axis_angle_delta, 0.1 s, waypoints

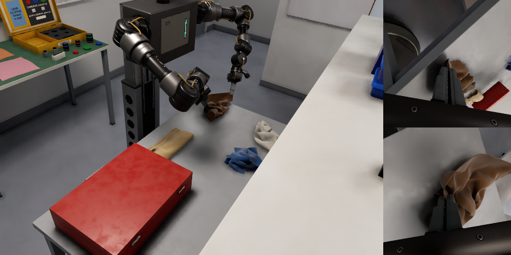R 295 83 61, 6 53 -84, 21 82 53, 2. L 346 292 59, 23 -58 -78, 62 -53 58, 2. Base. Camera 1027 -1113 941, -45 66 -60, 80 60 7

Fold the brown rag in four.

right position: 0.7 -0.6 1.2; rotation: -0.45 0.48 -0.75 4.3
left position: 0.5 -0.5 1.0; rotation: 0.33 0.79 0.52 3.6; gripper: 0.1
base: 0.0 0.0 0.0
